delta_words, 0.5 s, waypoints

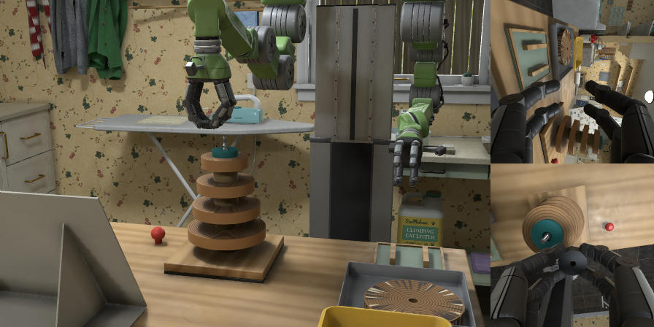R -81 219 1297, 0 100 1, -92 0 38, 16, tips 19 -15 145, 18 17 146, -18 17 145, -18 -16 146. L 377 362 1372, -31 28 -91, -9 -96 -27, 32, tips 18 24 146, 18 -24 146, -18 -24 147, -18 25 147. Base. Camera 1391, 0 24 97, 100 2 0

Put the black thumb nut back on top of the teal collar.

R right 32 down 2 near 38 tipnear 1 close 15t500512495i500481492m500481492r500521491 L right 0 tipaway 0 close 1t500499500i500500500m500500500r500500500 B500500500
